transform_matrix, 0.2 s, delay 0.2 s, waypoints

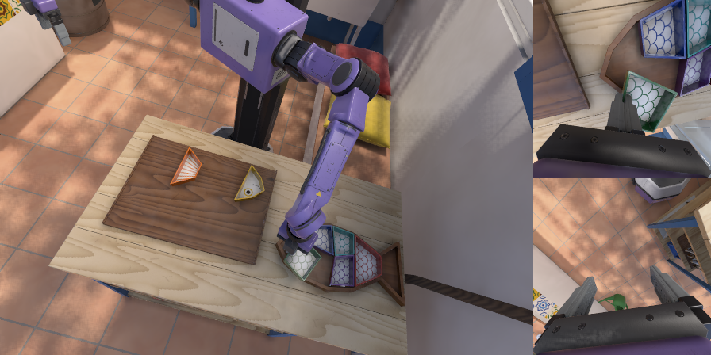R 506 -430 222, 0 0 -100, 0 100 0, 94. L 487 588 99, -1 13 -99, -11 99 13, 3. Base. Camera 808 563 879, -49 -20 -85, -62 76 19
right matrix: -1.000 -0.001 0.000 0.506 -0.001 1.000 -0.002 -0.430 0.000 -0.002 -1.000 0.222; gripper: 0.094
left matrix: -0.994 -0.109 -0.014 0.487 -0.110 0.985 0.131 0.588 -0.001 0.132 -0.991 0.099; gripper: 0.003
base: 0.000 0.000 0.000

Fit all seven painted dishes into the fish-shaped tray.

right matrix: -1.000 -0.001 0.000 0.505 -0.001 1.000 -0.002 -0.431 0.000 -0.002 -1.000 0.222
left matrix: -0.902 -0.429 -0.057 0.464 -0.432 0.893 0.126 0.640 -0.003 0.138 -0.990 0.084; gripper: 0.000
base: 0.000 0.000 -0.001
